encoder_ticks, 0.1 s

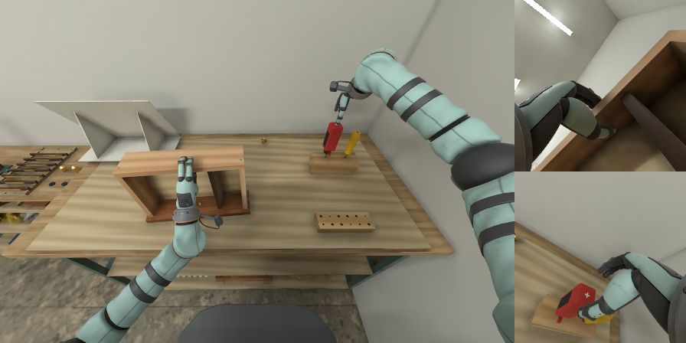R joints 78 50 -47 66 80 -89 72, 680 -280 278, 6 7 -100, 96 -28 4, 66, tips 12 0 105, 18 78 105, 4 79 105. L joints 7 25 -32 115 -96 -59 128, 466 179 242, 99 10 9, 9 1 -100, 32, tips 12 -17 105, 18 -61 105, 3 -61 105. Torso joints 296. Base. Head 0 42. Camera 115 0 586, 69 0 -72, 0 -100 0
2933,2619,1511,2804,2954,1034,2873,66,12,0,105,18,78,105,4,79,105,2128,2336,1683,3358,951,1375,3505,32,12,-17,105,18,-61,105,3,-61,105,296,0,0,2048,2047,2526

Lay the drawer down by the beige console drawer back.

2933,2619,1511,2804,2955,1034,2873,66,12,0,105,18,78,105,4,79,105,2128,2336,1683,3358,951,1376,3505,25,12,-24,105,18,-56,105,3,-56,105,296,0,0,2048,2047,2526
